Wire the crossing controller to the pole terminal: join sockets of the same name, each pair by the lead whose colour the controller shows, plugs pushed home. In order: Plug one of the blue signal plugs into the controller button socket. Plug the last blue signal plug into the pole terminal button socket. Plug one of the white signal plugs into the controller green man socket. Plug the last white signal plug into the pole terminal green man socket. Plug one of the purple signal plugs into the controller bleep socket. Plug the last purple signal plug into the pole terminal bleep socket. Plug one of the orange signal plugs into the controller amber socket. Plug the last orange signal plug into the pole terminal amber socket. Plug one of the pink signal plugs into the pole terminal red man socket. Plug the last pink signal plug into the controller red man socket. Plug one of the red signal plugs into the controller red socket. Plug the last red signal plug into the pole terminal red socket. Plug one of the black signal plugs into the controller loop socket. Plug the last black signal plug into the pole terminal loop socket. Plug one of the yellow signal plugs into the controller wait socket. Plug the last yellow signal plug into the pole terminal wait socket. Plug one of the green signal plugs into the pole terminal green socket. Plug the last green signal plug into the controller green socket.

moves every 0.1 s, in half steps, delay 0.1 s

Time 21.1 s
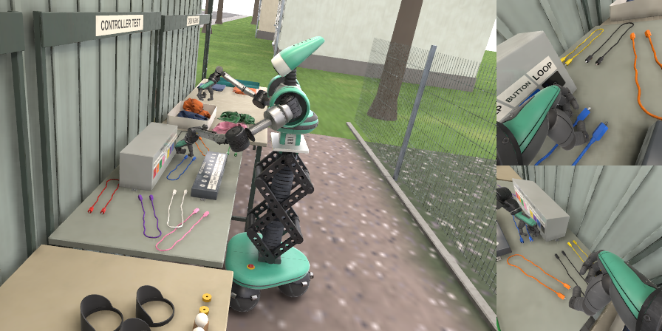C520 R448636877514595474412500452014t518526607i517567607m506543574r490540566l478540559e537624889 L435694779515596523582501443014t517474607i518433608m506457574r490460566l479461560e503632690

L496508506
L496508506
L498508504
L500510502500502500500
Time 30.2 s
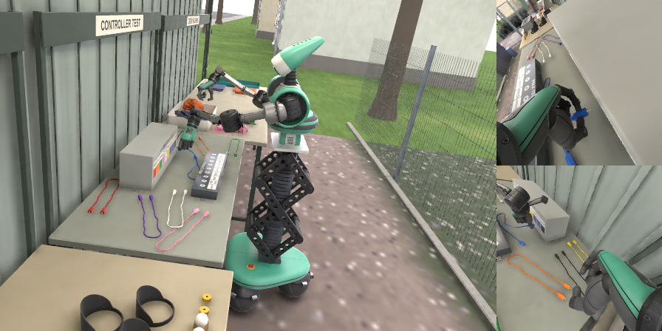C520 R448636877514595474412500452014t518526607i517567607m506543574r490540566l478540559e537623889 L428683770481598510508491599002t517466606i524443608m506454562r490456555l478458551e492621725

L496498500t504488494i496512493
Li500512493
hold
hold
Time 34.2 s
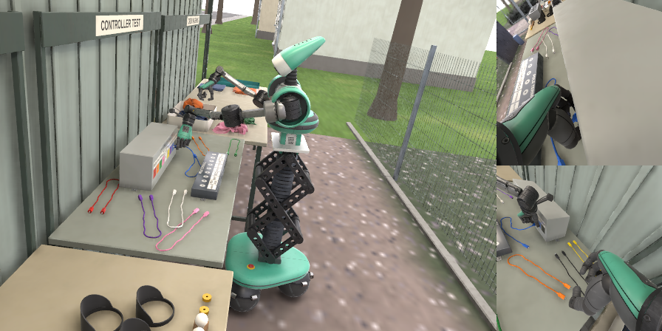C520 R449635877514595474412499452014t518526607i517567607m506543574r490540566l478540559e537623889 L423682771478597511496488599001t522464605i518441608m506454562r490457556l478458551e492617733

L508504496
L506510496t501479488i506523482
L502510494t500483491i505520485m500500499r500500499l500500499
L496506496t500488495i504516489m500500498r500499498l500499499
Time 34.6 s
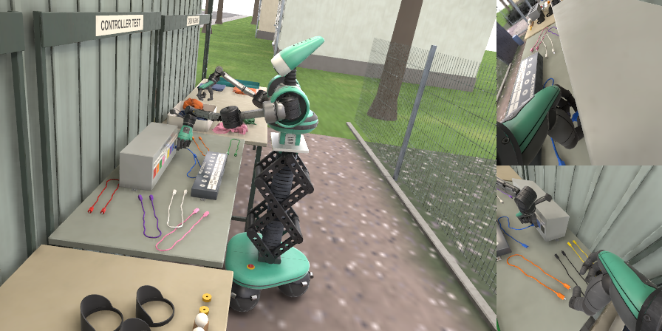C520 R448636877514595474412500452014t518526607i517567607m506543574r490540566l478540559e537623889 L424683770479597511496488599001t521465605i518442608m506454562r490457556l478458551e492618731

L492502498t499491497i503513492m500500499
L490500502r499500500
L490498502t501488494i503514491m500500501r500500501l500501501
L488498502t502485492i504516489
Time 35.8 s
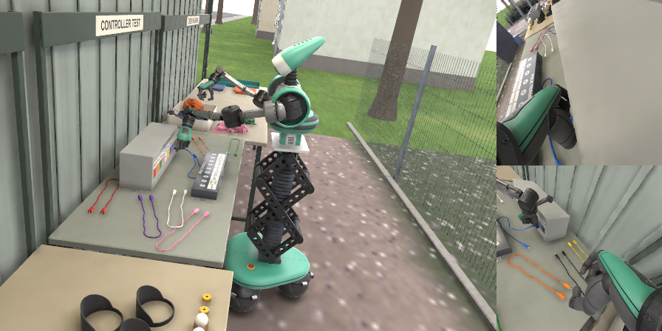C520 R449635876514596474412499452014t518526607i517567607m506543574r490540566l478540559e537623889 L423684770478597511496488599002t518465605i518441608m506454562r490456556l478458551e493618734

L506496498
L508494496
L504492496
L498492498t502482490i505521484r500500499
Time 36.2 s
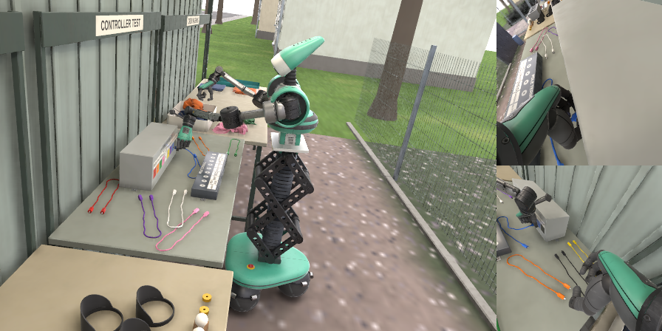C520 R448636877514595474412500452014t518526607i517567607m506543574r490540566l478540559e537623889 L424683770479597511496488599002t519465606i518442608m506454562r490456556l478458551e492618731

L492494500t501486494i504518488m500500499r500499498l500499499
L490498502t501490496i503514491
L490500502t501491497i503513492
L488498502t502488494i504515489m500500501r500501501l500501501
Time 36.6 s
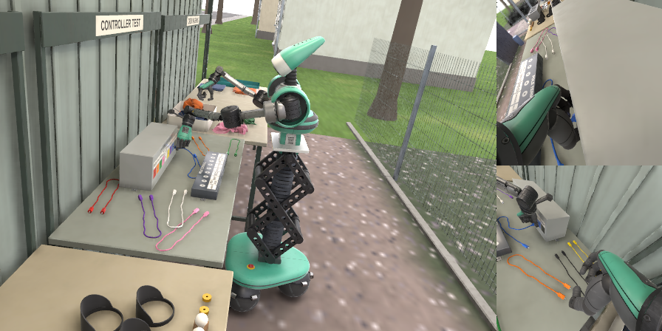C520 R449635877514595474412500452014t518526607i517567607m506543574r490540566l478540559e537623889 L423683770479597511496488599003t518466607i518442608m506454561r490456554l478457550e492618732

Lt502484492i504517488
Lt503482490i505519486
Lt503480489i505521484l501500500
Lt503478487i506523482l501500500
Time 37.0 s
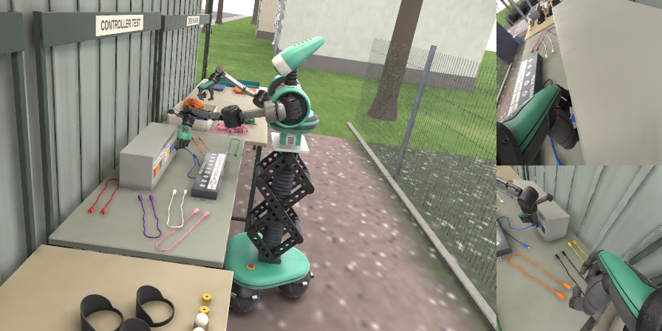C520 R449635876514596474412499452014t518526607i517567607m506543574r490540566l478540559e537623889 L423683770479597511496488599002t518465606i518442608m506454562r490457556l477458551e492618733

Lt503477486i506524480
L492498500
L498498500
L504498500
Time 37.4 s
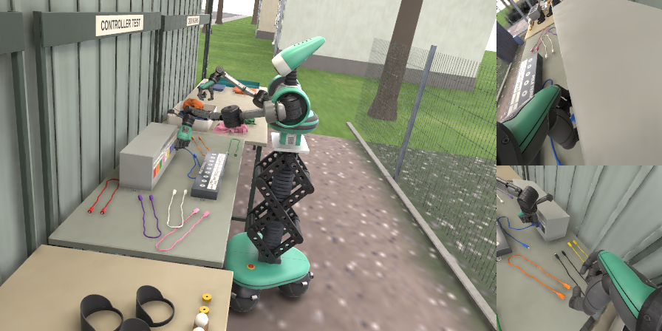C520 R449635876514596474412499452014t518526607i517567607m506543574r490540566l478540559e537623889 L423683770478597511496488599002t518465606i518441608m506454562r490457556l478458550e492618733

L508500500
L508502504t503478488i506523481
L506504510t503482491i505520484m500500499r500499499
L500504510t502487494i504517488m500500498r500499498l500499499
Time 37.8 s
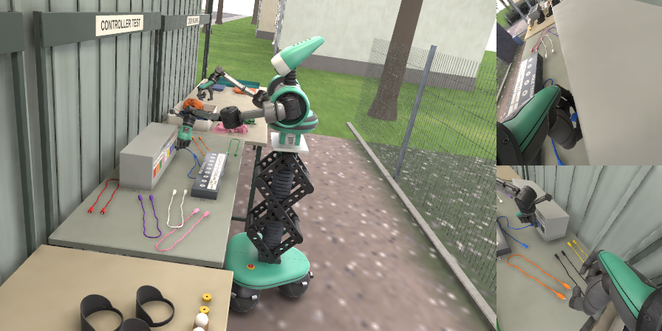C520 R448636877514595474412500452014t518526607i517567607m506543574r490540566l478540559e537623889 L424683770479597511496488599002t518465606i518442608m506454562r490457556l478458550e492618731

L494502506t501491497i503513491m500500499
L492500502r499500500
L492498500t501490496m500500501l501500501
L490498502
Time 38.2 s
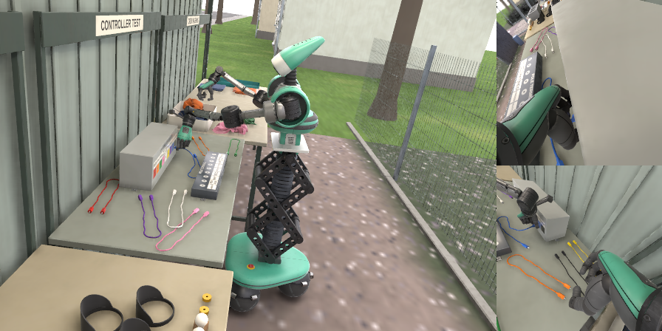C520 R448636877514595474412500452014t518526607i517567607m506543574r490540566l478540559e537623889 L423683771479597511496488599003t519467607i518442607m506454561r489456555l478457550e493618734

L490498502t501488494i503513491
L492498502t502485492i504516489r500501501l500501501
Lt502482491i504518487m500501501
Lt503480489i505520485
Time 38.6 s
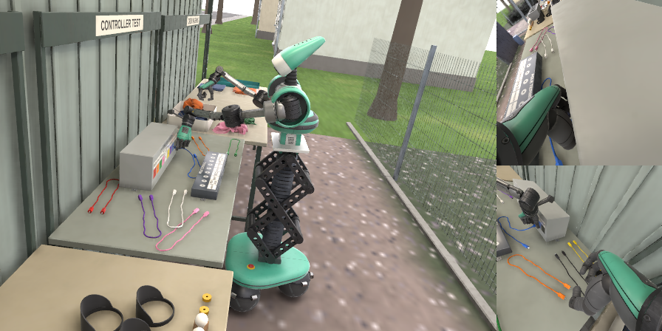C520 R449635876514596474412499452014t518526607i517567607m506543574r490540566l478540559e537623889 L423683772479597511496488599003t518466606i518442607m506454562r489457556l478458551e493618736

Lt503478487i505522483
Lt503476486i506524481
L492498502
L488498502
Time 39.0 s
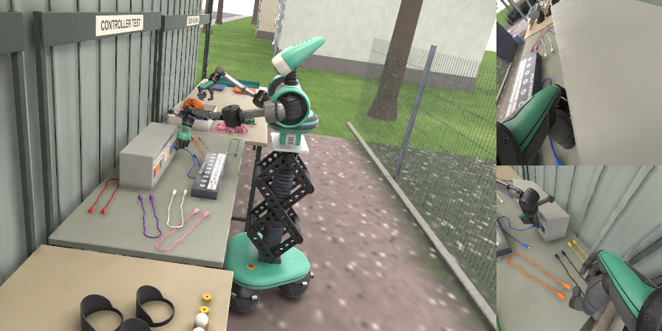C520 R449635876514596474412500452014t518526607i517567607m506543574r490540566l478540559e537623889 L422683772479597511496488599001t518465606i518442607m506455563r489457556l478458551e493618736

L484498504
L480498507
L476496507t504477484i506524482
L474496507
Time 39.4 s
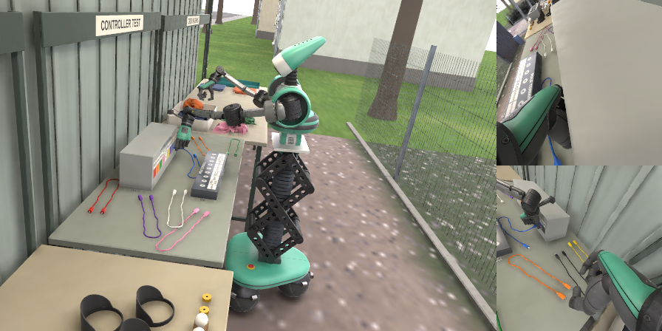C520 R449635876514596474412499452014t518526607i517567607m506543574r490540566l478540559e537623889 L422684772479597511495488599001t517464606i518440608m506455563r489457556l478458551e494617740

L476496505
hold
L480494501
hold
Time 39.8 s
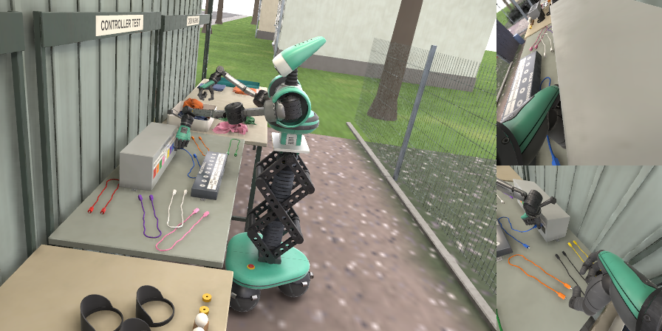C520 R449635876513596474412499452014t518526607i517567607m506543574r490540566l478540559e537623889 L421684773479597511495488599000t515461604i518438608m506455563r489457556l478458551e496616744

hold
L480490499t505481486
L478486497
L478484495
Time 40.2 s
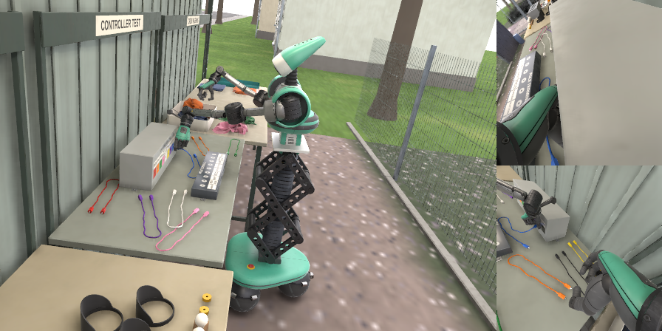C520 R449635876514596474412499452014t518526607i517567607m506543574r490540566l478540559e537623889 L420684773479597511495487599000t515461604i518438609m506455563r489457556l478458551e495616744

L480482493
L482482497
L486486504498502500500t506482489i507528479
L492494506
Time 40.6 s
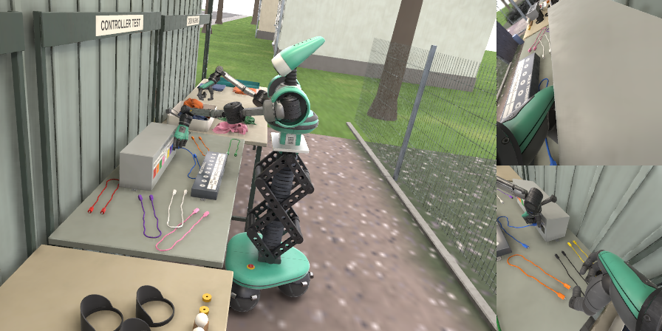C520 R448635876514596474412500452014t518526607i517567607m506543574r490540566l478540559e537623889 L418683772479597511495488599000t515460602i517438610m506455563r489457556l478458551e495615744

L492496504
L492496500
L492494496
hold
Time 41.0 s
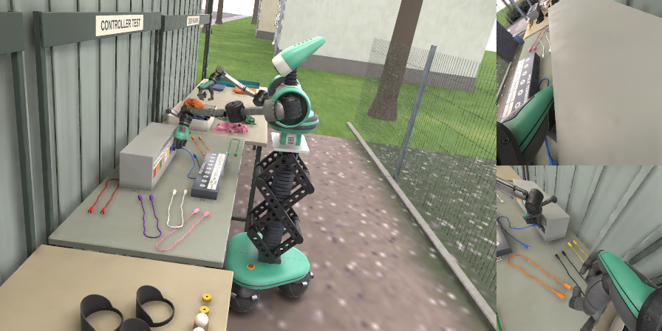C520 R449635876514596474412499452014t518526607i517567607m506543574r490540566l478540559e537623889 L418683772478597511495488599000t515460602i517438610m506455563r489457556l478458551e496615746

L492492500
hold
hold
L498496500
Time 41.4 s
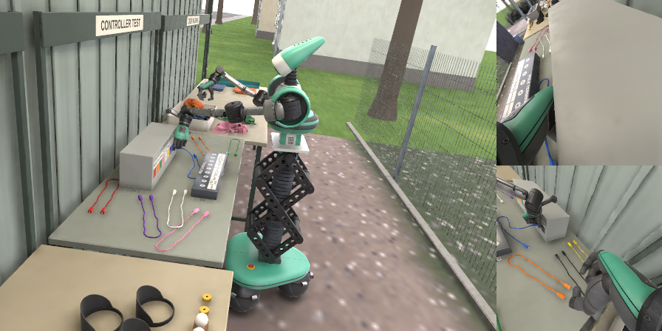C520 R449635876514596474412499452014t518526607i517567607m506543574r490540566l478540559e537623889 L418683772478597511495488599000t515460602i517438610m506455563r489457556l478458551e496615746

L504498500
L508500500
L512498500
L514498500t504484490i506526480
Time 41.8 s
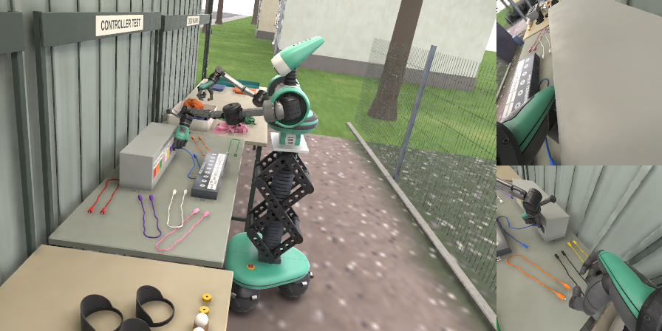C520 R448636877514595474412500452014t518526607i517567607m506543574r490540566l478540559e537623889 L419683772478597511496488599000t516460602i518438610m506455563r489457556l478458551e494616742

L518498497t503487493i505523484m500499499r500499499l501499499e491502472
L516496498t503488494i505522485e491500470
L514498496t502491497i503517489
L514500498t502493498i503514491
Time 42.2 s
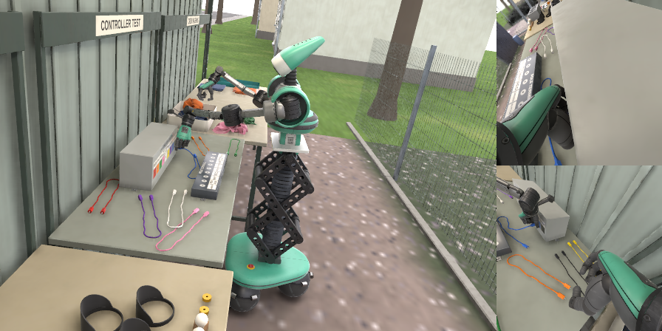C520 R448636877514595474412500452014t518526607i517567607m506543574r490540566l478540559e537624889 L423683772478597511496488599000t517462603i518439610m506454562r490456555l478458550e493617735

L514500498
L514498500t502492497
L516498498
L518498499
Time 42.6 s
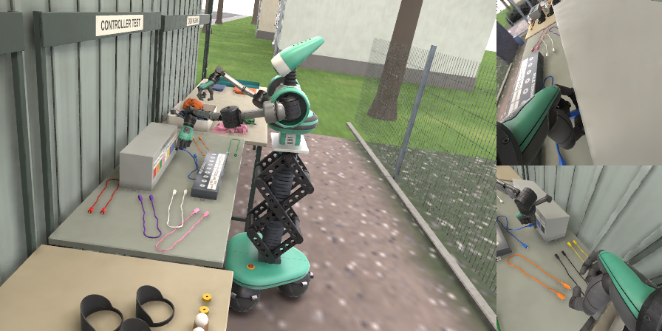C520 R448636877514595474412500452014t518526607i517567607m506543574r490540566l478540559e537624889 L425683771479597511496488599000t516463604i523440609m506454562r490456555l478458550e492618732

L522500497
L538498497
L550498495
L548498497t503490495i498514492m500501501l500501501
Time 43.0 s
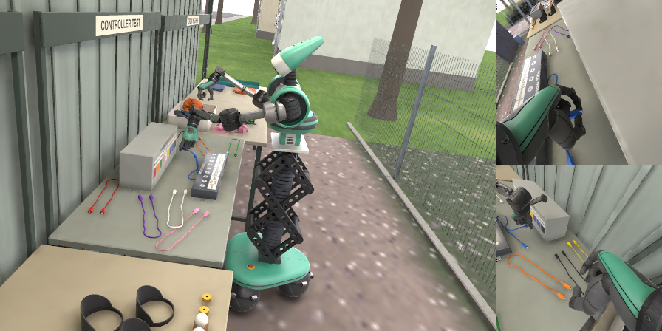C520 R448636877514595474412500452014t518526607i517567607m506543574r490540566l478540559e537624889 L432683771479597511496488599000t516463604i523440609m506454562r490456555l478458550e492620727

L536498497t504487493i499516490
L520500499
Lt503491496i500513493
L500500500
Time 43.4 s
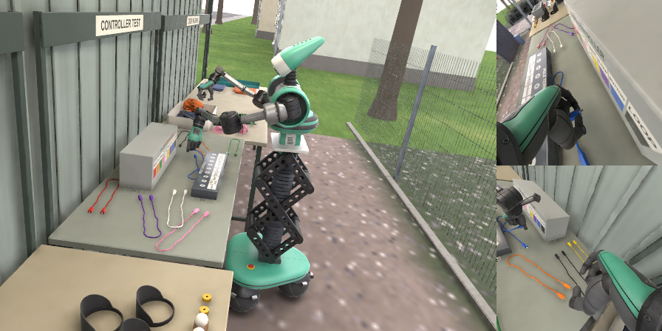C520 R448636877514595474412500452014t518526607i517567607m506543574r490540566l478540559e537624889 L438683771479597511496488599000t517463603i518440609m506455563r490456555l478458551e492622721

hold
hold
L500500498500506502500
L500504496498512502500
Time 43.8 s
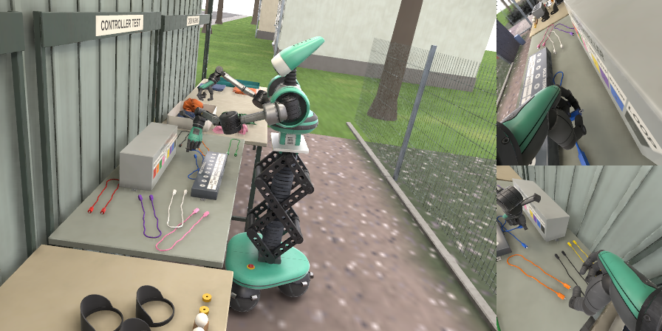C520 R448636877514595474412500452014t518526607i517567607m506543574r490540566l478540559e537624889 L438683771479597511496488599000t517463604i518440610m506455563r490456555l478458551e492622721

L500508492498522502500e497494476
L500510490498532504500
L502514488496542506500
L502516484494548506500
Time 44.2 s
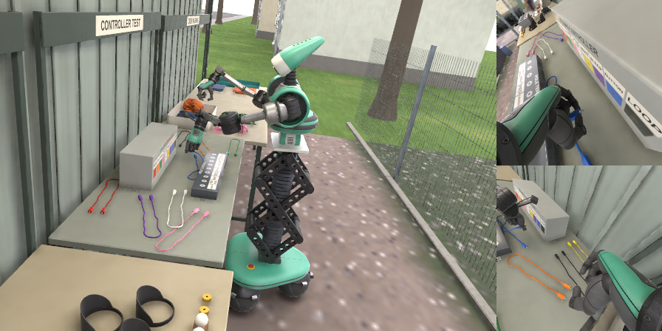C520 R448636877514595474412500452014t518526607i517567607m506543574r490540566l478540559e537623889 L438685769479597513515490598000t517463604i518440610m506455563r490456555l478458551e492622716

L502516484494552506500
L500516484496552508500e502488444
L500516486496550508500
L500518484496550506500t502488493i503515491
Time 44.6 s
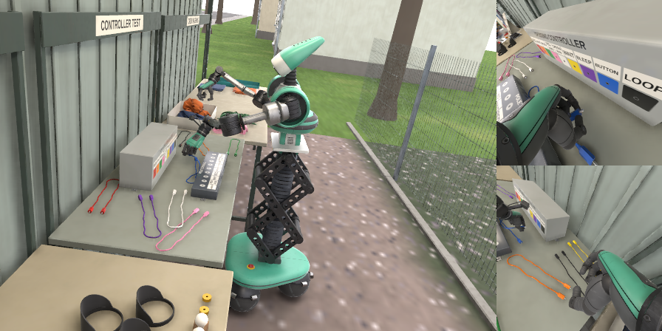C520 R448636877514595474412500452014t518526607i517567607m506543574r490540566l478540559e537624889 L438689766479596517550496587000t517463604i518440610m506455563r490456555l478458551e492621705

L502522486496544506500t501490495i502512493
L500526488496536504500t502489494i503514492
L500530494498522502500t501490495i502512493
L500528498
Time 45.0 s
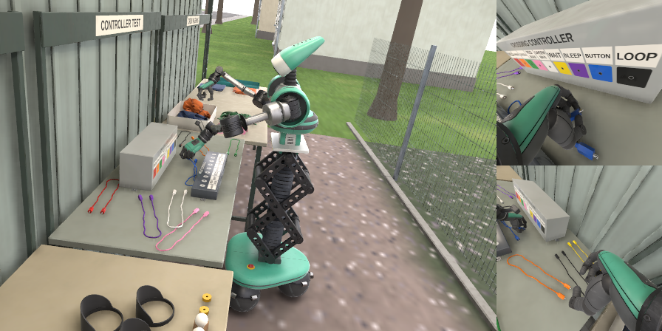C520 R448636876514595474412500452014t518526607i517567607m506543574r490540566l478540559e537624889 L438695764482596520574500567000t517463603i518440610m506455563r490456555l478458551e494620696

L500516500
hold
hold
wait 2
L500502500
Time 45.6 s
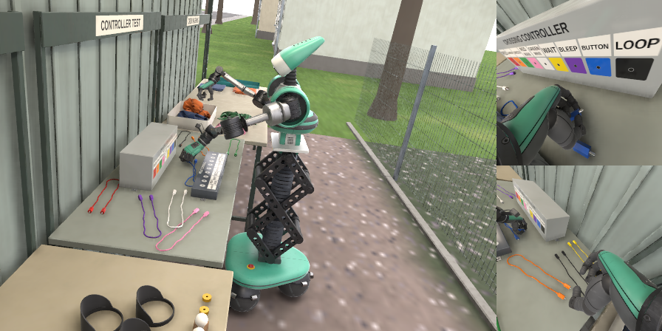C520 R448636877514595474412500452014t518526607i517567607m506543574r490540566l478540559e537624889 L438697764481596520574500567000t517463603i518440610m506455563r490456555l478458551e495621696

L500506500
L502508500e498498502
L502508500e498498502
L500508500e500500502
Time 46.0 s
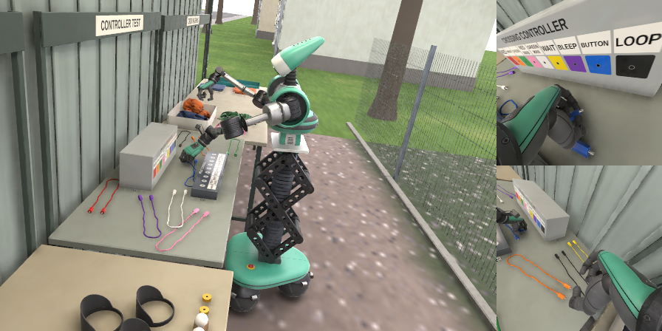C520 R448636877514595474412500452014t518526607i517567607m506543574r490540566l478540559e537624889 L438698764481596520574500567000t517463603i518440610m506455563r490456555l478458551e495621696

L500510500
L500510500
L502510500
L500498500t501489494i503514493
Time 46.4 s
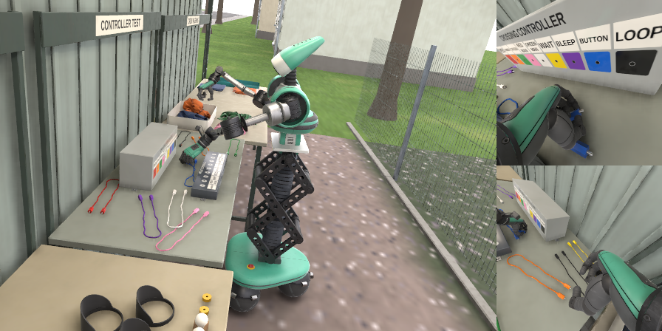C520 R448635877514595474412500452014t518526607i517567607m506543574r490540566l478540559e537623889 L438700764481596520574500567000t517463603i518440609m506455563r490456555l478458551e495622697

L500498500t501488493
Li503515492
hold
hold
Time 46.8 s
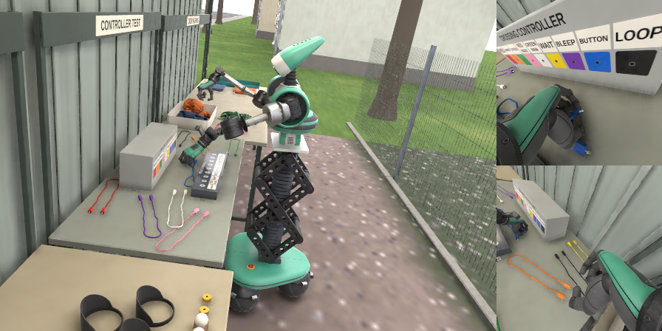C520 R448636877514595474412500452014t518526607i517567607m506543574r490540566l478540559e537624889 L438700764481596520574500567000t516462602i520440610m506455563r490456555l478458551e495622697

hold
Lt502491495i501513493
Lt501496498i500506497
Lt500501500i499500500
Li500499500
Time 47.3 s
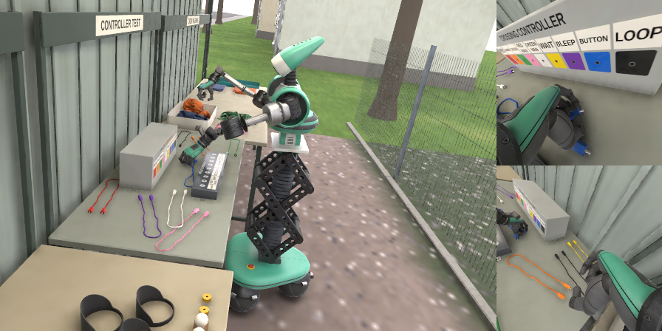C520 R448636877514595474412500452014t518526607i517567607m506543574r490540566l478540559e537624889 L438700764481596520574500567000t516463603i520440610m506455563r490456555l478458551e495622697

Lt500502501i501498500
Lt500502500
Lt500504500i500497499
Lt500510501i498491498m500501505r500502504l501501504
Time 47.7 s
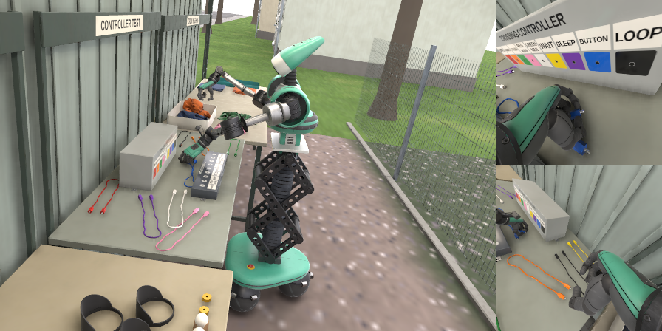C520 R448636877514595474412500452014t518526607i517567607m506543574r490540566l478540559e537624889 L438700764481596520574500567005t516466603i520437610m506455563r490456555l478458551e495622697

Lt500510503i497492498m500502507r500503506l501501503
Lt501506503i498497499m500502508r501504505l501502506
Lm500500506r500501505l500500503
Lm500499504r500500504l500500503
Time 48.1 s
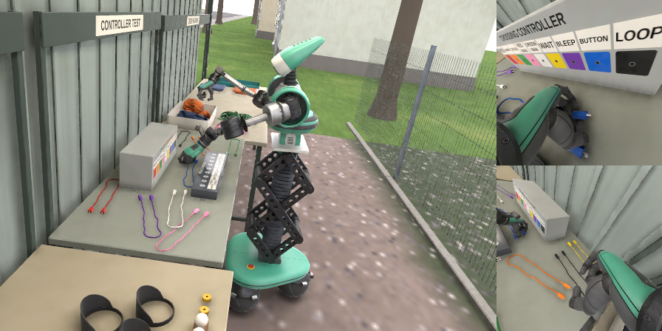C520 R448636877514595474412500452014t518526607i517567607m506543574r490540566l478540559e537624889 L438700764481596520574500567016t516475606i518430608m506458571r490460562l478460556e495622697

Lm500499503r500499503
Lr500500502l500500502
Lr500500502l501500501
hold
L500494500l501501501
L502486500
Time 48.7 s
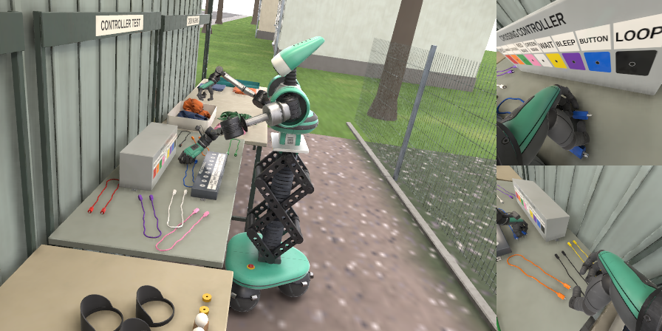C520 R448636877514595474412500452014t518526607i517567607m506543574r490540566l478540559e537624889 L438700764481596520574500567016t517475606i518431608m506457574r490460566l479460559e495622697

L506476498
L512468496500502500500
L516472494
L516480496
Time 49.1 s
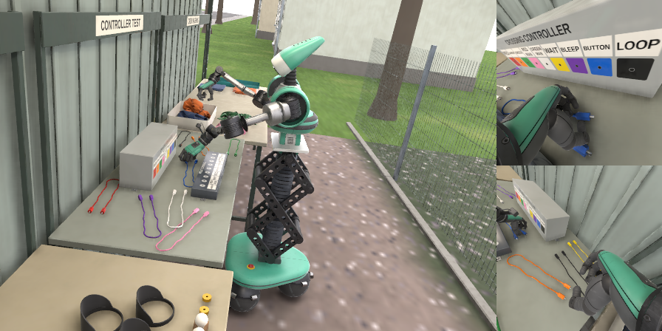C520 R448636877514595474412500452014t518526607i517567607m506543574r490540566l478540559e537624889 L439694763481596521575500567016t517475606i518431608m506457574r490460566l479461559e495620694

L512490496
hold
hold
hold
